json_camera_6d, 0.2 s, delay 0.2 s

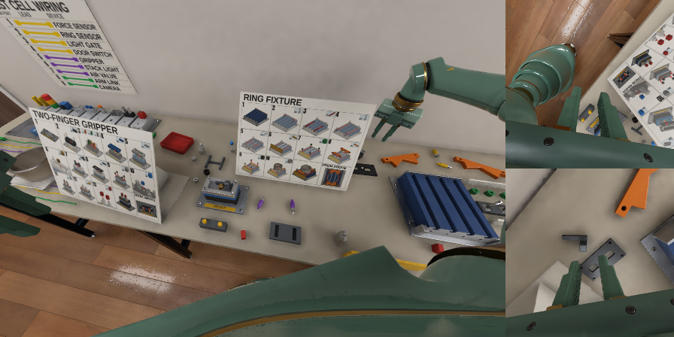R 468 -120 620, 1 61 79, 77 50 -39, 25. L -343 79 260, 0 61 79, -22 -77 60, 24. Base. Camera 551, 0 -61 -80
{"right": {"position": [0.468, -0.120, 0.620], "rotation": [0.637, -0.612, 0.469, 0.770, 0.501, -0.394], "gripper": 0.025}, "left": {"position": [-0.343, 0.079, 0.260], "rotation": [-0.976, 0.175, -0.131, -0.218, -0.771, 0.599], "gripper": 0.024}, "base": [0.000, 0.000, 0.000]}

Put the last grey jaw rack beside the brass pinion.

{"right": {"position": [0.470, -0.117, 0.647], "rotation": [0.814, -0.467, 0.345, 0.580, 0.642, -0.501], "gripper": 0.025}, "left": {"position": [-0.343, 0.079, 0.260], "rotation": [-0.976, 0.175, -0.131, -0.218, -0.770, 0.599], "gripper": 0.024}, "base": [0.000, 0.000, 0.000]}
